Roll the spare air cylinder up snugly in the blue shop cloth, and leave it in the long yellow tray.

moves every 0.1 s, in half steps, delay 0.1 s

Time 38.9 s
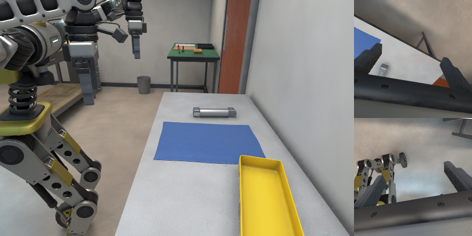C525 R445547379500600500524500403110e393510332 L457538476500600500476500597110e421495538

hold
B504500497
B513500488
B526499476
B539499464
L504502499 B550498455
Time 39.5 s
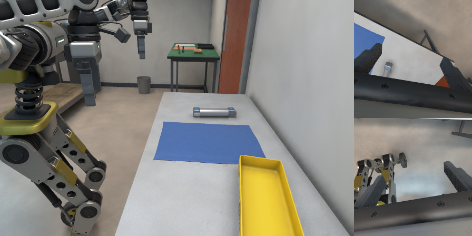C525 R448547376500600500519500402110e394510332 L465538473500600500481500598110e430495537

R502502499 B557498448
R499500498 B561497444
R499500498 L501500497 B562497443
B560496445
B556497449
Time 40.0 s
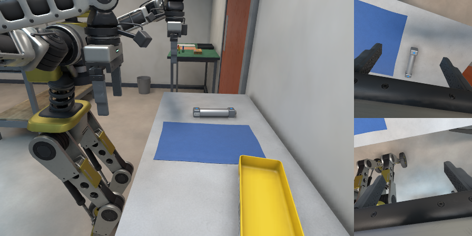C525 R462547364500600500499500400110e399509332 L498538455500600500501500600110e475495525

B549498455
L498500501 B539499464
B527499474
B514499486
R498498501 L497498503
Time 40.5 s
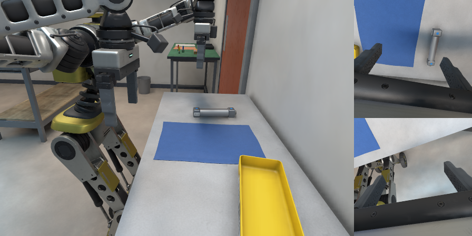C525 R470547353500600500484500401110e404509331 L519539439500600500516500599110e510495509

hold
hold
hold
hold
hold
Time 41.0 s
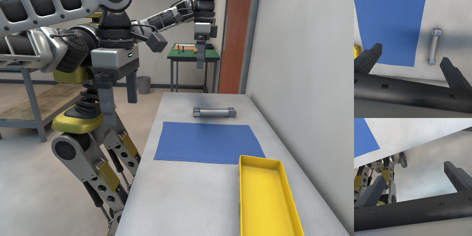C525 R470547354500600500485500401110e404510331 L518538439500600500515500599110e509495510

E502502
E518517
E543542
E565564
E570568
E552550
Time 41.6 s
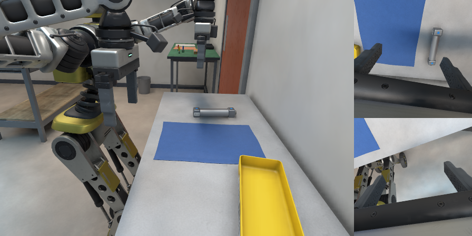C525 R470547354500600500485500401110e404509331 L519538439500600500515500599110e510495510

hold
hold
hold
hold
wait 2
R503508507503508501486 L503512507500498500493
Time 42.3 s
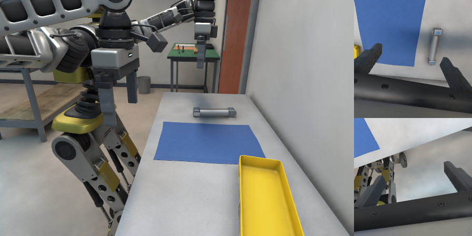C525 R470547354500600500485500401110e404509331 L519538439500600500516500599110e510495510

R507520517503520503473 L509528518500496500486
R512536530507534506500 L519550531500494500500
R517548541509546507486 L526566543500492500494
R522556549509554507500 L528578549500490500500
R523558551510560509486 L530582553500488500493
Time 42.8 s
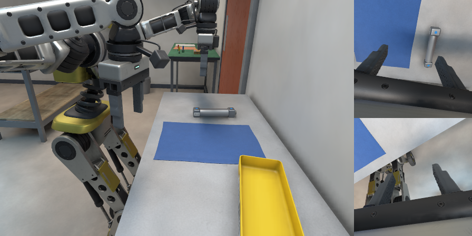C525 R473556361496600506456504410069e412516328 L523551447500600500510500599090e512503519

R523560551512562508500 L531582554500488500500
R524560553512560508487 L528582553500490500497
R524558553510560509500 L527582551500490500500
R524560553510562509486 L527582545500490500500e496536538
R526560552512562508500 L521576535e497532525
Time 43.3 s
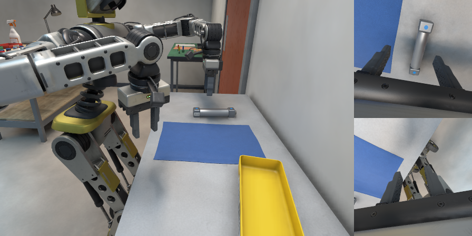C525 R479571374495598518417506444042e421529327 L530571460500600500501500600080e512513530

R525558550512560508496 L513564523500496500500e498526516
R523554547509556507500 L506546510
R521548541509550507500 L502528504
R515534531509536505500 L500514500
R509520518505522502500
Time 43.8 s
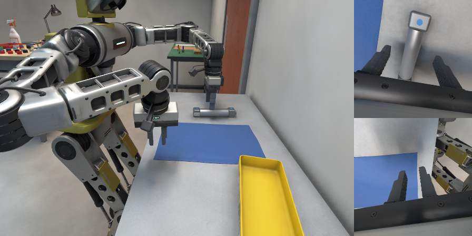C525 R485586388500596529400501495024e427541329 L533587466499600500497500600080e512519533

R504510509
R501504502500504500500
hold
hold
L500500500
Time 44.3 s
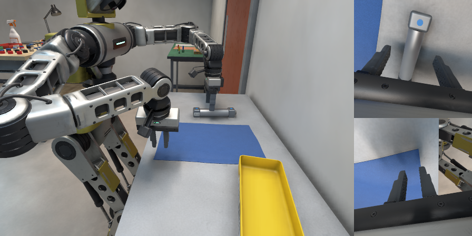C525 R486589390502595531400500506024e428543330 L533587465500600500497500600080e512520533

L500504500
L502508499
L504512500
L504512500
L504510498
L504510498
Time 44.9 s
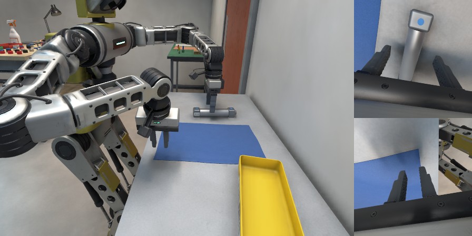C525 R486589390502595531400500506024e428543330 L534589465499600500497500600080e512521533

L503510501
L503512501
L502512499
L504510498
L504510498
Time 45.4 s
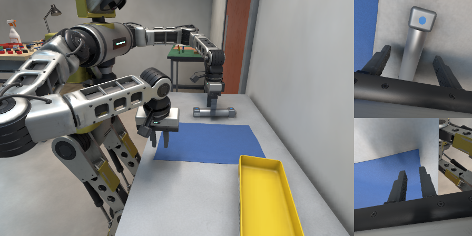C525 R486589390502595531400500506024e428543330 L534592465499600500497500600080e512522532

L503512501
L503512501499500498470
L502510499
L500510500
L500508500
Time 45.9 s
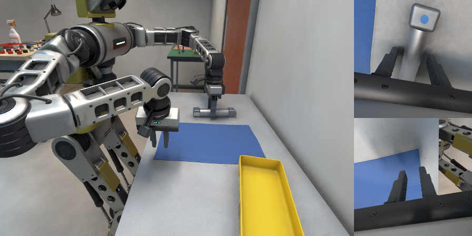C525 R486589390502595531400500506024e428543330 L535595465500600500497500600050e512524532

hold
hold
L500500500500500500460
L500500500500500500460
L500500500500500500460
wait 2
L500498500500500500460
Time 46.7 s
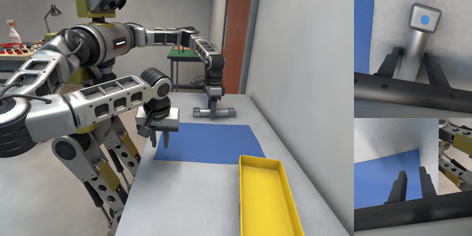C525 R486589390502595531400500506024e428543330 L535596465500600500497501600032e512524532

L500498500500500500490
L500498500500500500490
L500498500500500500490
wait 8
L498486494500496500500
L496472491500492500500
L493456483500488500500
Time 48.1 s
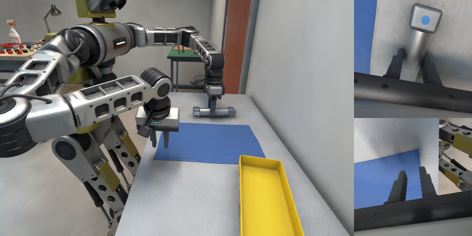C525 R486589390502595531400500506024e428543330 L535594464500600499494501600032e512523531

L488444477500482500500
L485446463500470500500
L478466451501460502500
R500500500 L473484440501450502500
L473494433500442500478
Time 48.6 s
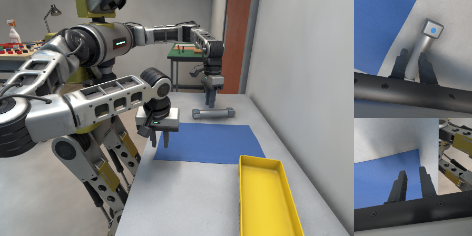C525 R486589390502595531400500506024e428543330 L530583453500600500463500593022e514518523

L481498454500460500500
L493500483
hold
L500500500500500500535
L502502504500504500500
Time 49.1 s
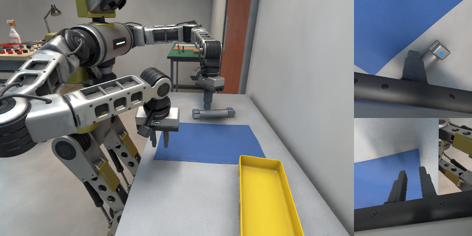C525 R486589390502595531400500506024e428543330 L528582447500600500447500585000e515518517

L503504514500510500540
L508508529500520500534
L512512540500530500532
L513516549500536500500
L514516550500538500500
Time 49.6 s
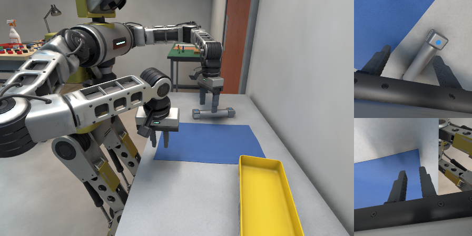C525 R486589390502595531400500506024e428543330 L530584454500600500463500593080e514519522

L511512543500532500500
L508508529500522500500
L504506516500512500500
hold
hold
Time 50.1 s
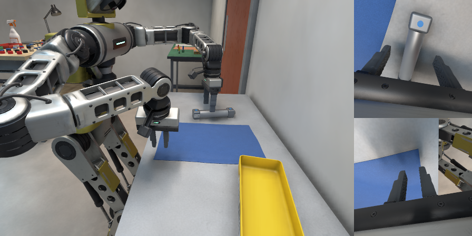C525 R486589390502595531400500506024e428543330 L532587462500600500484500599080e513521531

hold
hold
hold
L502500499
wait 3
L503504501
L503508501
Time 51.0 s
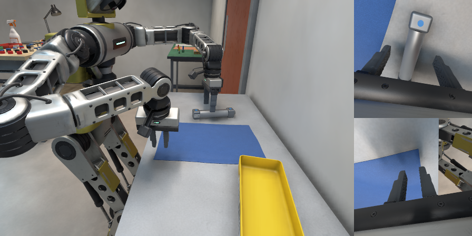C525 R486589390502595531400500506024e428543330 L532587462500600500484500599080e513521531

L503510501
L504510500
L504512500
L502512499
L502510499
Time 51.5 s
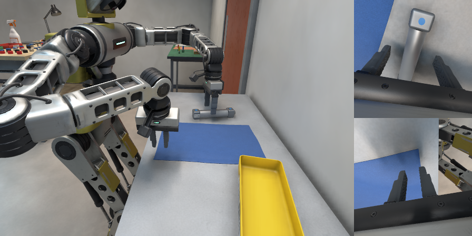C525 R486589390502595531400500506024e428543330 L533590462500600500484500599080e513522530

L504510500
L504512500
L503512501
L503510501
L504510500
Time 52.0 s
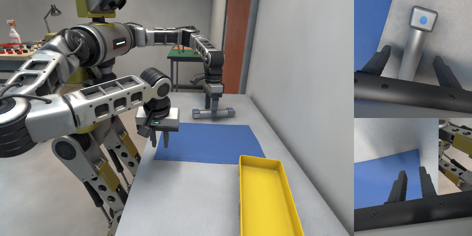C525 R486589390502595531400500506024e428543330 L534593462500600500484500599080e513524530

L504510500
L502510499500500500470
L500510500
L500510500
hold
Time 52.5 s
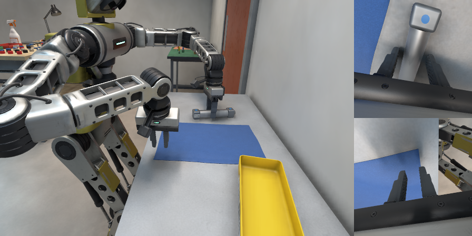C525 R486589390502595531400500506024e428543330 L534596462500600500484500599050e513525530

hold
L500500500500500500460
L500500500500500500460
L500500500500500500490
L500500500500500500490
L500500500500500500490
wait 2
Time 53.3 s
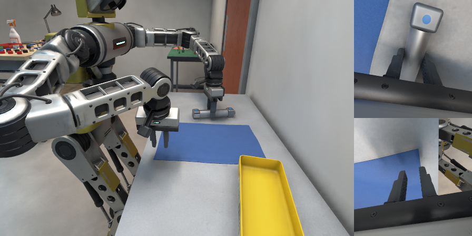C525 R486589390502595531400500506024e428543330 L534596462500600500484500599032e513525530

L498488496500498500500
L496472491500494500500
L492452481500486500500
L489440472502478499500
L483448457502466499500
L477464443500456500500
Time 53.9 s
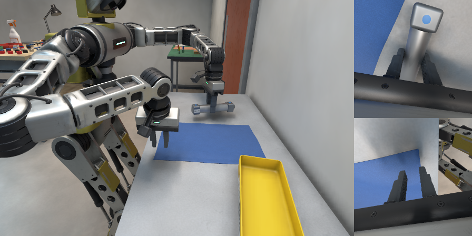C525 R486589390502595531400500506024e428543330 L532586458500600500471500596032e514520525

L470482432500446500500e506484441
L467492425499440498500
L466498421499436498500
L468498422498436501500
L467498423498436501500
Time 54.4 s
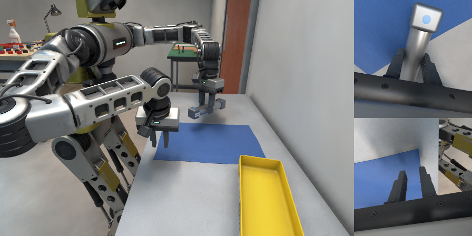C525 R486589390502595531400500506024e428543330 L524583438500600501425500567032e515518507

L467500423499436498500
L467504425499440498500
L470512430500446500500
L476528445498458501500
L484542461498472501500
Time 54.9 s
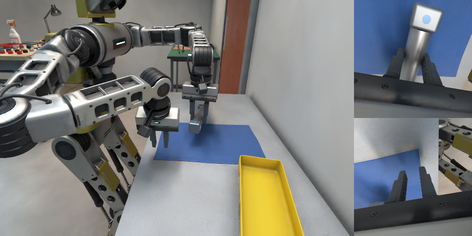C525 R486589390502595531400500506024e428543330 L516584419500600500402500521032e512519490

L491546478500484500500
L495544487500492500500
L498530494
L500516500
hold
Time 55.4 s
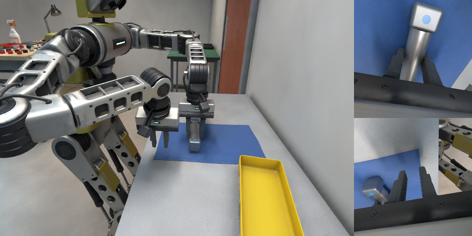C525 R486589390502595531400500506024e428543330 L514596413500600500400500506032e510526484

L500500500
hold
hold
L500500500500500500523
hold
hold
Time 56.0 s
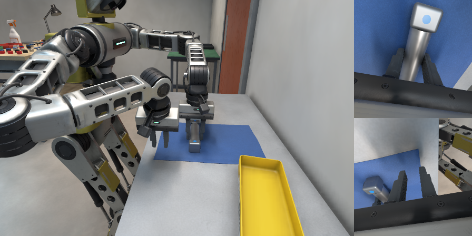C525 R486589390502595531400500506024e428543330 L514596413500600500400500506049e510526484

hold
L500498500
L498486501
L497472503500500500493
L489460511496500500500
